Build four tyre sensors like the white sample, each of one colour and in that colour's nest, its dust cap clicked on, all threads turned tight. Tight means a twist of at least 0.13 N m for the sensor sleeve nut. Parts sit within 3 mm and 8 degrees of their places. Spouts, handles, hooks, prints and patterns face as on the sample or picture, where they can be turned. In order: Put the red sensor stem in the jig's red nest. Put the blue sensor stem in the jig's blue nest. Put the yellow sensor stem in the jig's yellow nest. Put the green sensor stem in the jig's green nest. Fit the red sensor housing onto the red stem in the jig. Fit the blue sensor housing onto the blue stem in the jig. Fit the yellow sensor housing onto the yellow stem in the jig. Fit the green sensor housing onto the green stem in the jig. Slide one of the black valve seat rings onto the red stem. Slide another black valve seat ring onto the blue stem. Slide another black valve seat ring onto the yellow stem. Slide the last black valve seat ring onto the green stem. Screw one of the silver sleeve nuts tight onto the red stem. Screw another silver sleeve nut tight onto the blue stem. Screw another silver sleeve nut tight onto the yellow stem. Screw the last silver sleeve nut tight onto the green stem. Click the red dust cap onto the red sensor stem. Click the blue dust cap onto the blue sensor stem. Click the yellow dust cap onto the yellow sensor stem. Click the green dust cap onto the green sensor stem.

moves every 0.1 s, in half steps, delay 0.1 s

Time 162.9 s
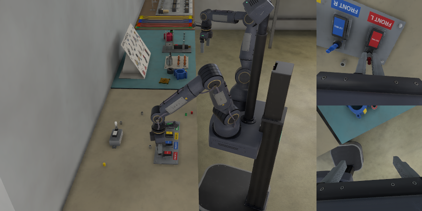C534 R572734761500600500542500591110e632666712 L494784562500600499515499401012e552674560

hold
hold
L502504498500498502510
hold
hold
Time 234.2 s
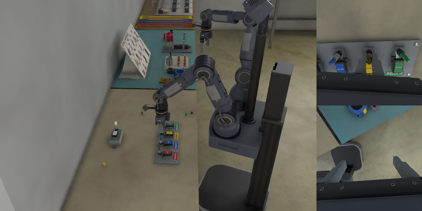C534 R572734761500600500542500591110e633666712 L497783602500600500531500595012e547671575

L504502496498616498500
L504502496498618498500
L504502498500620498500
L504502498500616500500
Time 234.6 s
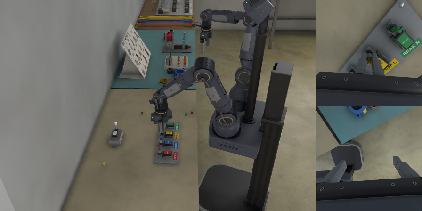C534 R572734761500600500542500591110e633666712 L497783602500600500595500531012e546672572

L504504496500618500500
L504504496498618500500
L504504496498618500500
L502504496498616500500
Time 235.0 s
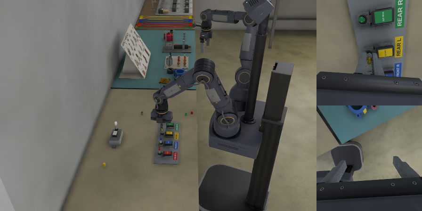C534 R572734761500600500542500591110e633666712 L497783602500600500592500460012e546672570

L502504496500618498500
L502504496500618500500
L502502498500616500500
L502502498498616500500
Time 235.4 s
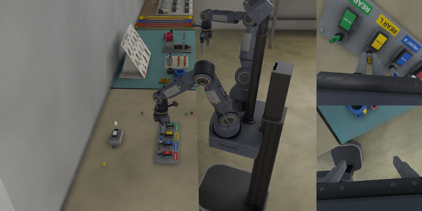C534 R572734761500600500542500591110e632666712 L497783602500600500522500402012e546674567

L502502498498608500500
L502502498500582500500
L502502498502542500500
hold
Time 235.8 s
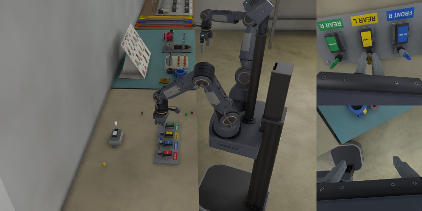C534 R572734761500600500542500591110e632666712 L497783602500600500467500406012e545674566

hold
hold
L502502498500498500510
hold
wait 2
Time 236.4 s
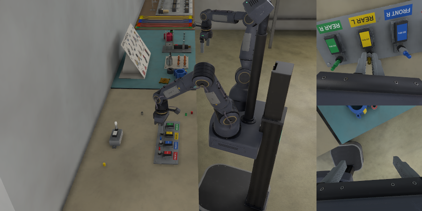C534 R572734761500600500542500591110e632666712 L497783602500600500465500406016e545674565

L500500500500482500500
L500500500500448500500
L502498500500416500500
L502498500500394500500
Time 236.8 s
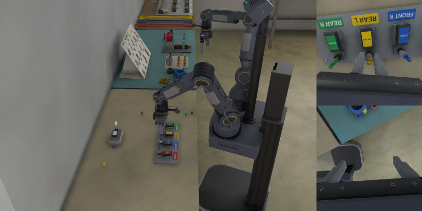C534 R572734761500600500542500591110e633666712 L497784602500600500480500402022e545674566

L502498500500386500500
L502498500500384500500
L502498498500382500500
L502498498500382500500
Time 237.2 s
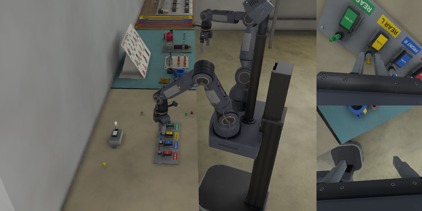C534 R572734761500600500542500591110e633666712 L497784602500600500555500416022e546673568

L502498500500382500500
L500498500500382500500e498498506
L500498500500380500500
L502500498500382500500
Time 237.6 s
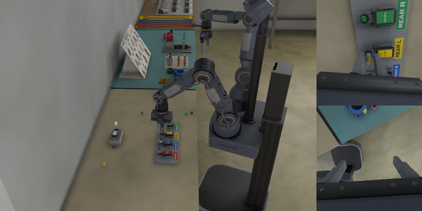C534 R572734761500600500542500591110e633666712 L497784602500600500599500485022e546672571

L502500500500384500500
L502498500500382500500
L502498500500380500500
L502498498500382500500
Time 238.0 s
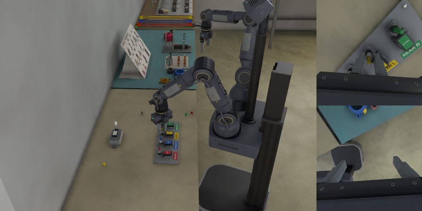C534 R572734761500600500542500591110e633666712 L497784602500600500577500563022e546671573

L502498498500382500500
L502498500500382500500
L502498500500384500500
L502500500502382500500
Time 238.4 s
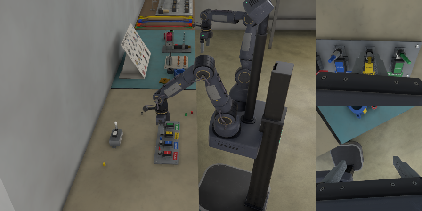C534 R572734761500600500542500591110e633666712 L497783602500600500494500600022e547670576

L500500498502382500500
L502498498500382500500
L502498500500384500500
L502498500500384500500
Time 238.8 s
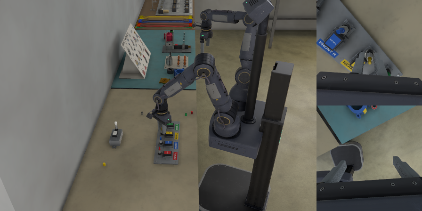C534 R572734761500600500542500591110e633666712 L497783602500600500428500570022e548669578

L502498498500390500495
L500498500500398500500
L502500500500426500500
L502500500500464500500
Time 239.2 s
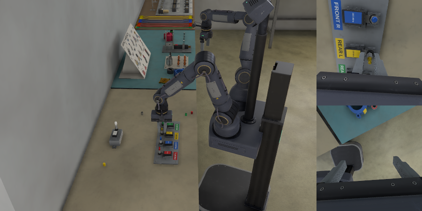C534 R572734761500600500542500591110e633666712 L497783602500600500400500499017e548669581

hold
hold
L500498498500500502491
hold
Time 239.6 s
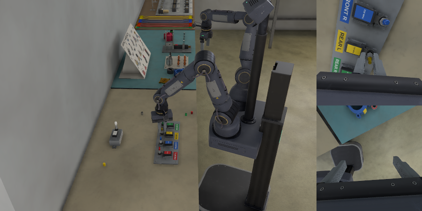C534 R572734761500600500542500591110e633666712 L497783602500600500401500483017e548668582

hold
hold
L502500498500520500500
L502500498500554500500
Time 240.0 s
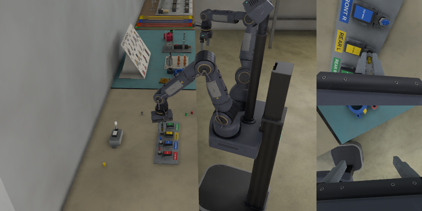C534 R572734761500600500542500591110e633666712 L497783602499600500402500483012e549668582

L502500498500584500500
L502500500498604500500
L502500500498614500500
L502500500500618498500
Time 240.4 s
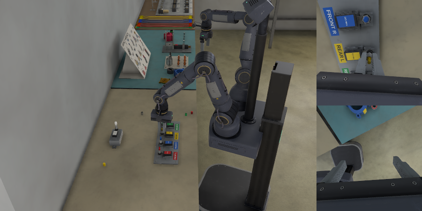C534 R572734761500600500542500591110e633666712 L497783602499600500410500544012e548669579

L504500498500616498500
L504500498500618500500
L504500498500618500500
L504502498500616498500
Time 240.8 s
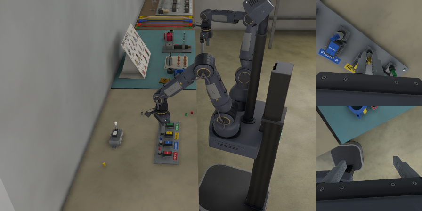C534 R572734761500600500542500591110e633666712 L497783602500600500463500593012e547670577

L504502498500616498500
L504502498500618500500
L504502498498616500500
L504502498498618500500
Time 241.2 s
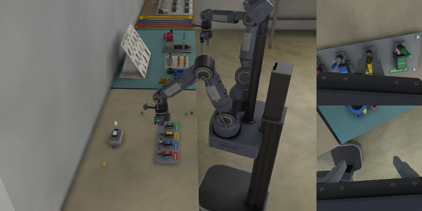C534 R572734761500600500542500591110e633666712 L497783602500600501553500585012e547671574

L504502498498618498500
L504502498500618498500
L504502498500618498500e493510482
L504504498498618500500
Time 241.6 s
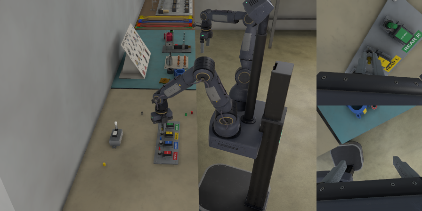C534 R572734761500600500542500591110e633666712 L497783602500600500598500518012e546672571

L504504498498620500500
L504504498500616500500
L504504498500616498500
L504502498498618498500
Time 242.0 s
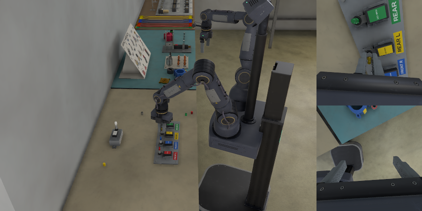C534 R572734761500600500542500591110e633666712 L497784602499600500585501447012e546673569

L504502498498618500500
L504502498500618500500
L502502498500610500500
L502502498500600498500
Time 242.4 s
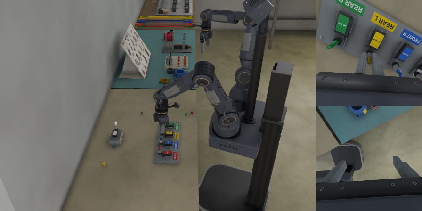C534 R572734761500600500542500591110e633666712 L497784602499600500508500400012e545674566

L502502498500574498500
L502502498500536500500
hold
hold
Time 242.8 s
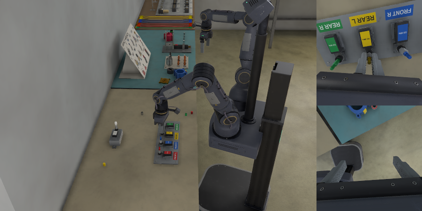C534 R572734761500600500542500591110e633666712 L497784602500600500465500406012e545675565

L502502498498500500510
hold
hold
L502502500
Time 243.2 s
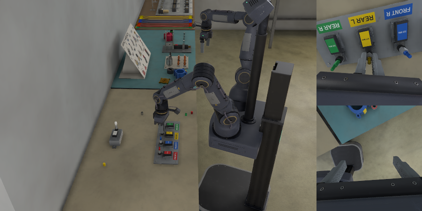C534 R572734761500600500542500591110e633666712 L497784602500600500465500406019e545675565

L502500500500494500500
L502498500502464500500
L502498500502430500500
L502498500500404500500
